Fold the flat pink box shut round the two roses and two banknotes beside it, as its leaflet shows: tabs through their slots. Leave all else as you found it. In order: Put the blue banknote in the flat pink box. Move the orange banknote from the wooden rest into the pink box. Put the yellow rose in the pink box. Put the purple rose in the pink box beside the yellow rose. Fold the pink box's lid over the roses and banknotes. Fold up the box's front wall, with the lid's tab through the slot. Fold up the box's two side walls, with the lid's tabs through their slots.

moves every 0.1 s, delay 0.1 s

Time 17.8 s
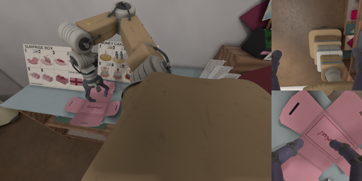C547 R452602331500600497419499441047t500468646i500531646e492519365 L407554218500600500518500598126t500575646i500426647e450481175 E420546

R502505485489502501500e508521508
R502505485488502501500e510523508
R502504487487503502500e515524508
R503503490487505503500e520528508
R503502495487507503500e525526509
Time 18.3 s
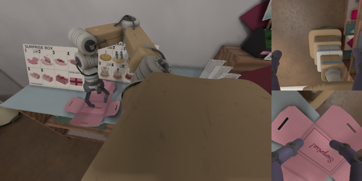C547 R452605323498597478417486445047t500468646i500531646e497530369 L407554218500600500518500598126t500575646i500426647e450481175 E420546

R505501502488509503500e530521507
R506498509490511504500e534517505
R508496517492512504500e538512502
R510494526496512504500
R513492533499512504500
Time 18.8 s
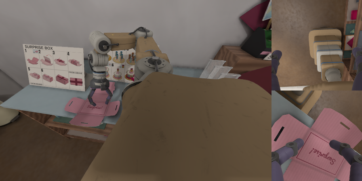C547 R454605326487591460411472464047t500468646i500531646e514540372 L407554218500600500518500598126t500575646i500426647e450481175 E420546

R516488538503512504500e540488495 Le499501504
R518484542506511503500e536478492
R520479546510510502500e532467489
R520474545513507501500e525464488
R516471539515504500500e515462487
